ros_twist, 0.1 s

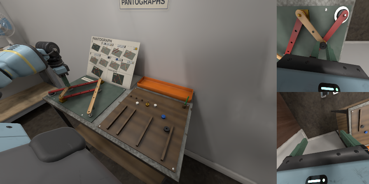R 384 -198 228, 0 0 -100, 0 100 0, 110. L 392 716 54, 0 -1 -100, 14 99 -1, 22. Base. Head 34 39. Camera 210 48 414, 64 44 -63, 56 -83 0

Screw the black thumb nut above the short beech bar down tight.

right_twist: {linear: {x: 0.000, y: 0.000, z: 0.000}, angular: {x: 0.00, y: 0.00, z: 0.00}}
right_gripper: {position: 0.110}
left_twist: {linear: {x: 0.000, y: 0.000, z: 0.000}, angular: {x: 0.00, y: 0.00, z: 0.00}}
left_gripper: {position: 0.000}
cmd_vel: {linear: {x: 0.000, y: 0.000}, angular: {z: 0.00}}
head: {pan: 0.00, tilt: 0.00}
